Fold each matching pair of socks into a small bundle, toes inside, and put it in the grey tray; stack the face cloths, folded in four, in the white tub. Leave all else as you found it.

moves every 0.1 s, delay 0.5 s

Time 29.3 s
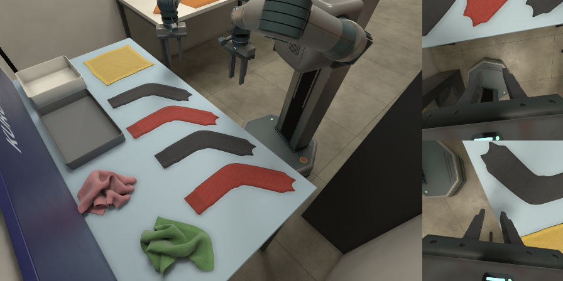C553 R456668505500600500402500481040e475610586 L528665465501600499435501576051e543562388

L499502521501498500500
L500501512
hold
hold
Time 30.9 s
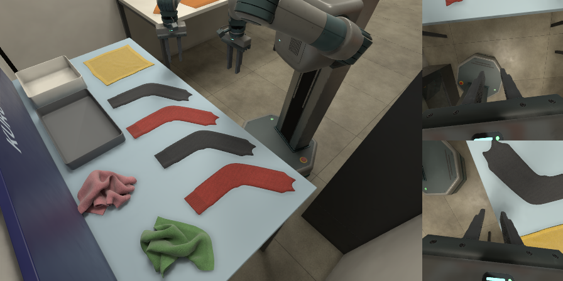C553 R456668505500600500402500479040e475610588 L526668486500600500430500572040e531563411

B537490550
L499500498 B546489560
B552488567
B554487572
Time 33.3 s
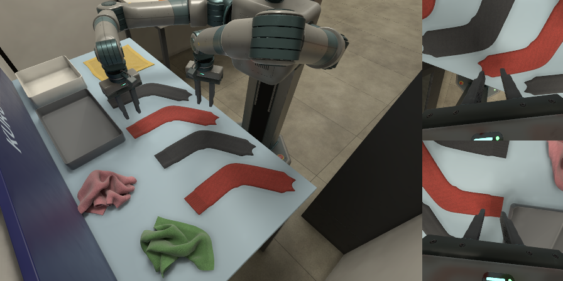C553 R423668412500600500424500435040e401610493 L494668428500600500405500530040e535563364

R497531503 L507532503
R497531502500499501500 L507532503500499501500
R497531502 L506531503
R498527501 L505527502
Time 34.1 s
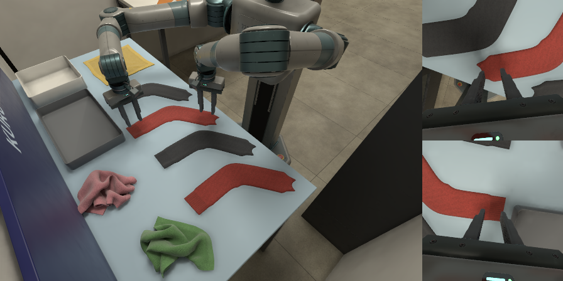C553 R421682413500600500425501434040e401617495 L496682429500600500404500529040e530570364

R501508500 L501509500
R501507500 L501507500
R501505500 L501506500
hold
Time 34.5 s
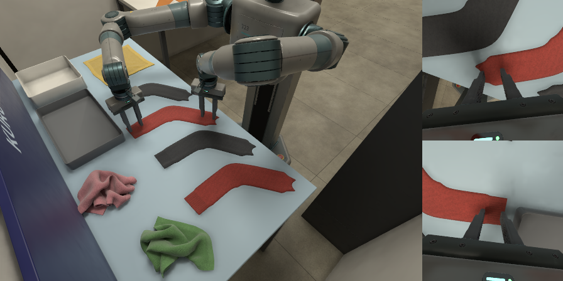C553 R420690413500600500425500434040e401621495 L497690430500600500404500529040e526576364

hold
hold
R501502500500500500492 L501502500500500500492
R502501500500500500490 L501501500500500500490
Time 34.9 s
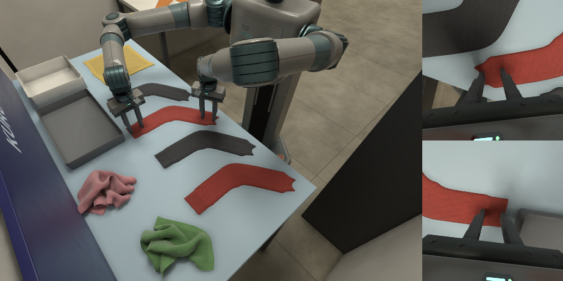C553 R420692413500600500425500434040e402622496 L498692430500600500404500529040e526577365

R503500501 L500501501
R504500502500500500492 L499501501500500499492
R504500503e500498500 L498501501
R504501504500500500497 L498501501500500500497
R505501504 L498501502500500500500
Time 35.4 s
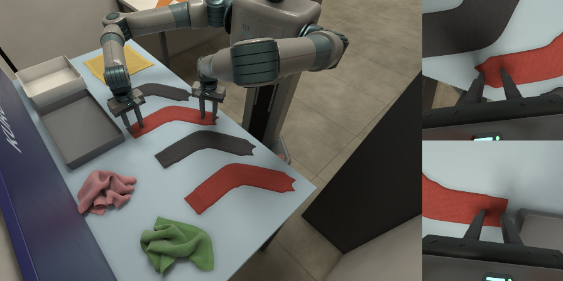C553 R420692413500600500425500434033e402623496 L498692430499600500404499529037e526578365

R505501504500500500493 L497501502500500500493
R505501504 L497501502
R505501504501500500496 L497501502500500500497
R505501504 L497501501
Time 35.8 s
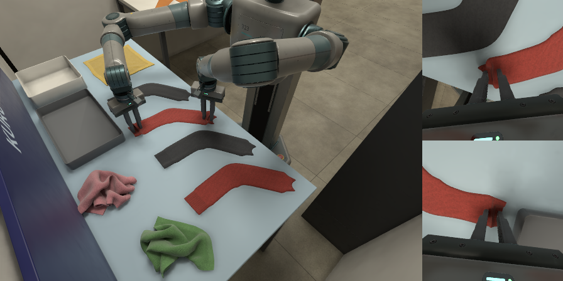C553 R421692413499600500425499434020e401622496 L497692430500600500404500528020e525578365

R505501504501500499497 L497501501500500500496
R505501504 L497501501
R505501504 L497501502500500500503
R504501503500500500500
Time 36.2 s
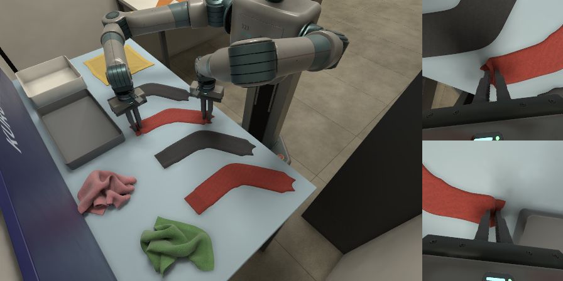C553 R422692414499600499425499434013e401622497 L496692430500600500404500528013e525578366

L499501501
hold
L501501500500500500495
L501501500
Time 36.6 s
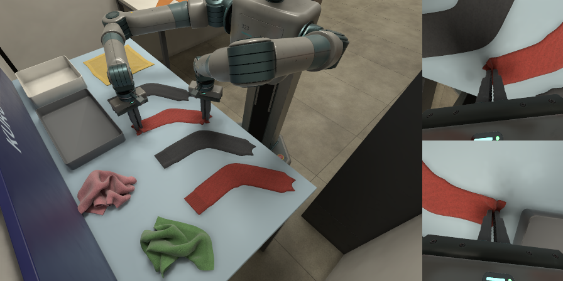C553 R423692415500600500425500434006e401622497 L494692431500600500404500528005e524578366

hold
hold
hold
hold
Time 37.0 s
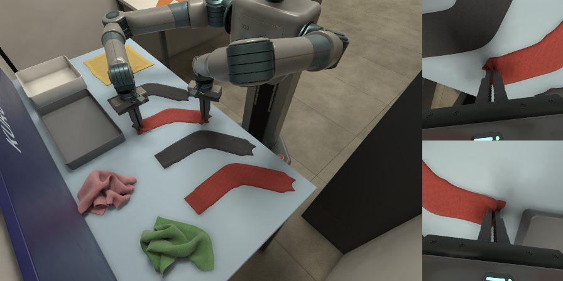C553 R423692415500600499425499434006e401622498 L494692431500600500404500528006e524578366

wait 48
R502492500 L502493499
R503483499 L502483498
R503471497 L502471497
R504461496 L503462496
R504455495 L504456496
R504453495 L504454495
R504453494e500475490 L504454494
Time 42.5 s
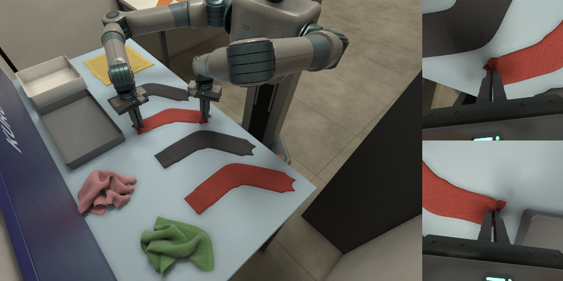C553 R423692416500600500425499434006e401622498 L494692431500600500404500528004e524578366

R505455493 L505456493e524473495
R506461493 L506462493
R507468492 L507468492
R509476490 L510477491
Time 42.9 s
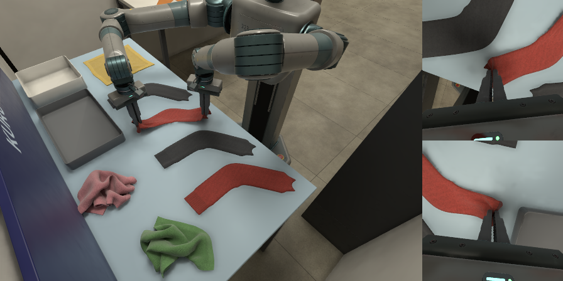C553 R424680414500600500425500434005e401616496 L494681429500600500404500528004e530569365

R512483487 L513483487
R518487481 L518487481
R524489475 L523489476
R529490470 L529491471
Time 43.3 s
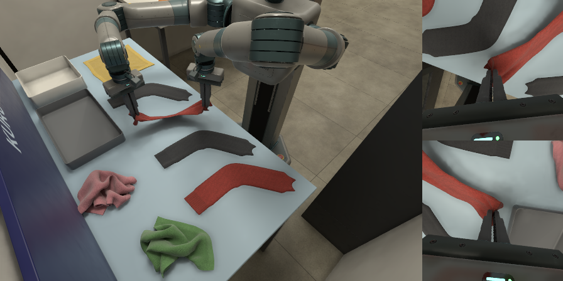C553 R425667412500600500425500434005e401609493 L495668427500600500404500528004e537561363

R533491465 L533492466
R536492462 L536493463
R538493460 L538493461
R539494459 L539494460e558503473
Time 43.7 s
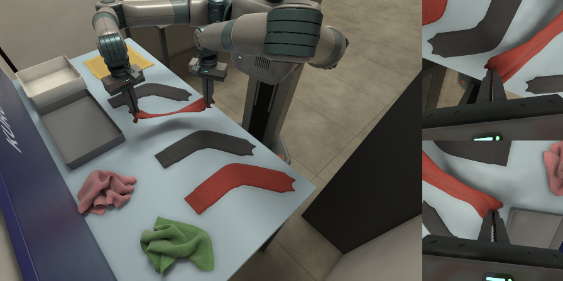C553 R428662409500600500425500434005e402607489 L498663424500600500404500528004e542559361

R539494458 L540495460e560504475
R539496459 L539497461
R537497461 L537497462
R536498463e526495457 L536499464
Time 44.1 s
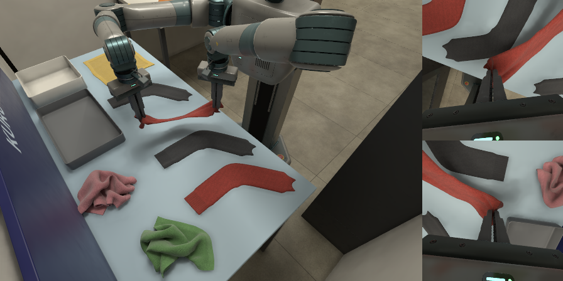C553 R437660399500600500425500434005e406605476 L507660414500600500404499528004e555559353

R536499465 L536499466
R537500465 L537500466
R539501466 L539501467
R540501466 L540502467
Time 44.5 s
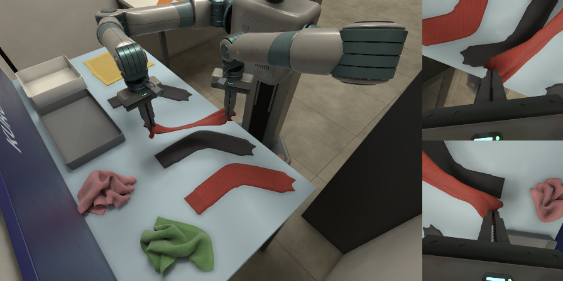C553 R448658386500600500425500434005e412604461 L519659402500600500404499528004e573559345

R541502466 L541502468e564519494
R541502468 L540502469e562518498
R539502470 L539502471
R536502473 L536502473
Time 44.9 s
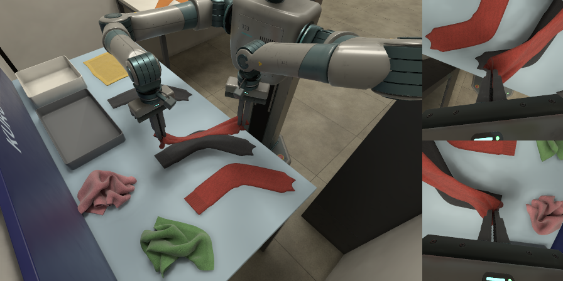C553 R459658375500600500425500434005e420603449 L529658391500600500404499528004e591563339

R532502475 L532502476
R527502479 L527502480
R522501483 L522501484
R514500490 L514500490
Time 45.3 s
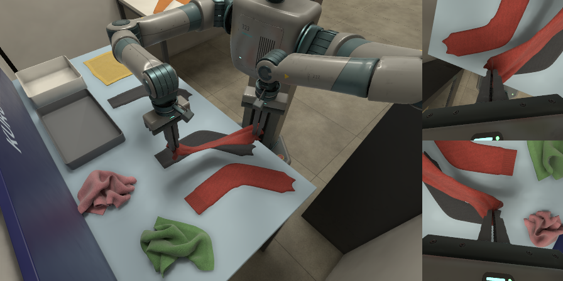C553 R472659364500600500425500434005e430603437 L542659380499600501404499528004e611569337

R508499495
hold
L501499501
hold
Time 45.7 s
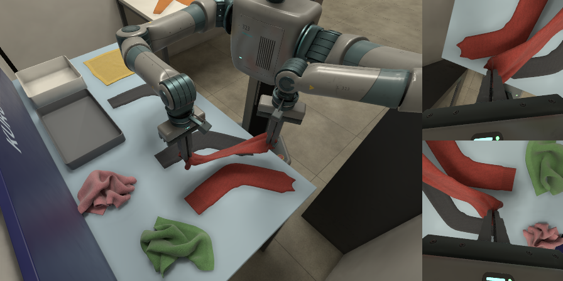C553 R483660354500600500425500434005e441603427 L553660371499600501404499528004e631576338

hold
hold
hold
R499499502 L499499502
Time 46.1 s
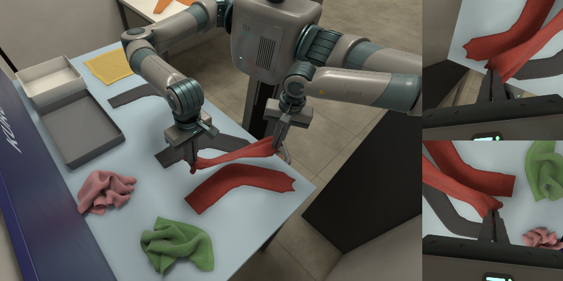C553 R486660352500600500425500434005e443603425 L556660369500600500404500528004e633577339

R499499503 L498498502
hold
L499499502
hold
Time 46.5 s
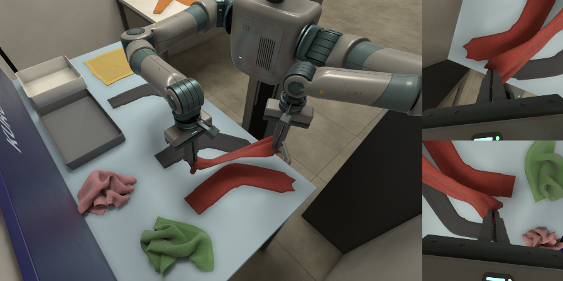C553 R486660352500600500425500434005e443603425 L556660369500600500404500528004e634577339

L500499502
hold
hold
R501504499 L502503499
R503509496e507503494 L504509496
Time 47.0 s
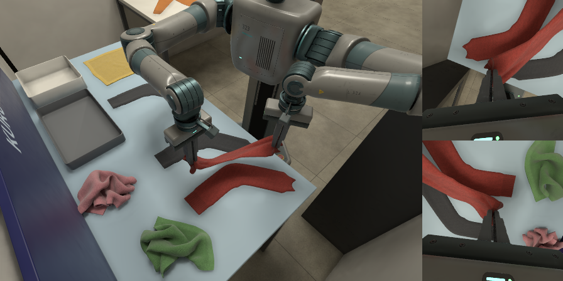C553 R486660353500600500425500434005e443603426 L556660369500600500404500528004e633577339

R506515493 L506515493
R508518490 L508519490
R509520489 L509521489
R508521488 L509521488e511515500
R508522487 L508522487
R507523485 L507523485
R507523483 L506523482
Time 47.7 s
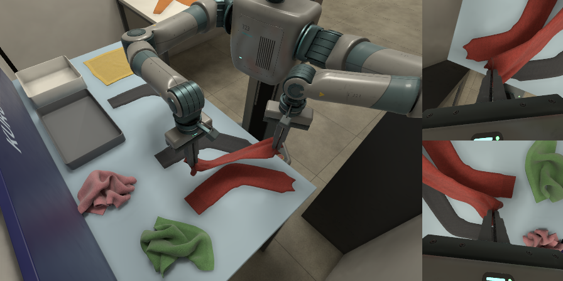C553 R487663351500600500425500434005e445605424 L557663368500600500404500528004e635580338

R506524481 L506523481
R505523482 L505523482
R504523484 L504522483
R503521487 L503522487
